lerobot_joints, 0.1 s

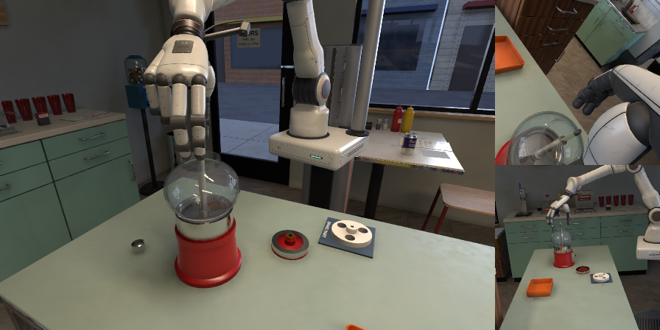R joints 0 18 91 20 52 -73, 702 106 302, 1 1 -100, 76 65 2, 98, tips 22 7 177, 33 126 178, 9 126 178, -14 57 94, -30 56 84. Torso joints 589. Base. Camera 1019 505 450, -70 -61 -38, -65 76 -1
{"j1.pos": -0.1, "j2.pos": 18.5, "j3.pos": 91.1, "j4.pos": 20.3, "j5.pos": 52.4, "j6.pos": -73.1, "grip.pos": 72, "thumb_x.pos": 21.5, "thumb_y.pos": 6.7, "thumb_z.pos": 176.8, "index_x.pos": 33.3, "index_y.pos": 126.0, "index_z.pos": 178.1, "middle_x.pos": 9.0, "middle_y.pos": 126.1, "middle_z.pos": 177.8, "ring_x.pos": -14.2, "ring_y.pos": 57.2, "ring_z.pos": 93.7, "little_x.pos": -30.1, "little_y.pos": 55.8, "little_z.pos": 84.4, "t1.pos": 588.6, "forward.pos": 0.0, "left.pos": 0.0, "turn_left.pos": 0.0}

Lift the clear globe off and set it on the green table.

{"j1.pos": -0.2, "j2.pos": 18.8, "j3.pos": 91.5, "j4.pos": 20.9, "j5.pos": 51.6, "j6.pos": -73.4, "grip.pos": 72, "thumb_x.pos": 21.6, "thumb_y.pos": 6.5, "thumb_z.pos": 176.8, "index_x.pos": 33.3, "index_y.pos": 126.2, "index_z.pos": 178.1, "middle_x.pos": 9.0, "middle_y.pos": 126.7, "middle_z.pos": 177.8, "ring_x.pos": -14.3, "ring_y.pos": 57.1, "ring_z.pos": 94.0, "little_x.pos": -30.4, "little_y.pos": 55.7, "little_z.pos": 85.1, "t1.pos": 588.5, "forward.pos": 0.0, "left.pos": 0.0, "turn_left.pos": 0.0}
